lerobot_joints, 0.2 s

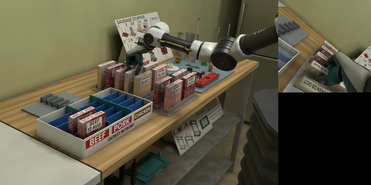R joints 36 39 55 25 -61 10, 538 -617 121, -1 0 -100, 87 -50 0, 7, tips 15 31 124, 16 63 125, 7 44 70, -10 40 62, -21 39 56. Torso joints 448. Base. Camera 408 845 638, 6 -92 -39, -99 -9 6
{"j1.pos": 36.2, "j2.pos": 39.2, "j3.pos": 55.1, "j4.pos": 24.8, "j5.pos": -60.7, "j6.pos": 9.5, "grip.pos": 7, "thumb_x.pos": 15.2, "thumb_y.pos": 31.0, "thumb_z.pos": 124.4, "index_x.pos": 15.8, "index_y.pos": 62.8, "index_z.pos": 125.2, "middle_x.pos": 6.6, "middle_y.pos": 43.5, "middle_z.pos": 69.5, "ring_x.pos": -9.5, "ring_y.pos": 40.1, "ring_z.pos": 61.5, "little_x.pos": -20.7, "little_y.pos": 39.4, "little_z.pos": 55.6, "t1.pos": 447.9, "forward.pos": 0.0, "left.pos": 0.0, "turn_left.pos": 0.0}

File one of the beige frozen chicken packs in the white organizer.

{"j1.pos": 36.8, "j2.pos": 41.3, "j3.pos": 60.7, "j4.pos": 25.7, "j5.pos": -66.7, "j6.pos": 10.9, "grip.pos": 0, "thumb_x.pos": 16.3, "thumb_y.pos": 45.7, "thumb_z.pos": 120.3, "index_x.pos": 17.3, "index_y.pos": 50.3, "index_z.pos": 121.2, "middle_x.pos": 6.6, "middle_y.pos": 43.5, "middle_z.pos": 66.6, "ring_x.pos": -9.5, "ring_y.pos": 40.0, "ring_z.pos": 58.6, "little_x.pos": -20.8, "little_y.pos": 39.4, "little_z.pos": 53.6, "t1.pos": 448.1, "forward.pos": 0.0, "left.pos": 0.0, "turn_left.pos": 0.0}
